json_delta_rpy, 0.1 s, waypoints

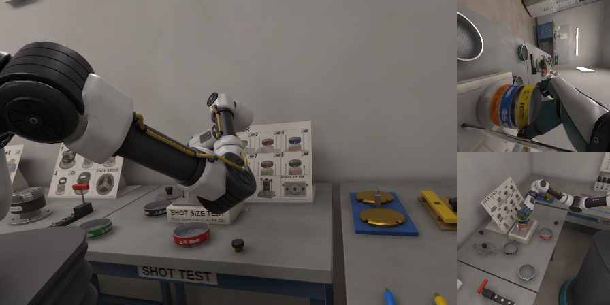R 588 -341 175, 65 12 -75, -9 99 8, 96, tips 16 -9 124, 21 106 124, 4 104 126, -13 100 122, -28 100 105. Base. Camera -370 -375 367, 98 -6 -17, -8 -99 -11

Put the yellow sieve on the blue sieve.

{"arm": {"position": {"x": 0.2, "y": 2.0, "z": -6.0}, "rotation": {"roll": -0.1, "pitch": 0.0, "yaw": 0.1}, "grip": 0.87, "thumb": {"thumb_x": 0.6, "thumb_y": 40.7, "thumb_z": 2.0}, "index": {"index_x": -0.8, "index_y": -26.9, "index_z": 5.0}, "middle": {"middle_x": 0.6, "middle_y": -16.2, "middle_z": 0.8}, "ring": {"ring_x": -0.1, "ring_y": -0.4, "ring_z": -0.2}, "little": {"little_x": 0.1, "little_y": 0.2, "little_z": 0.1}}}
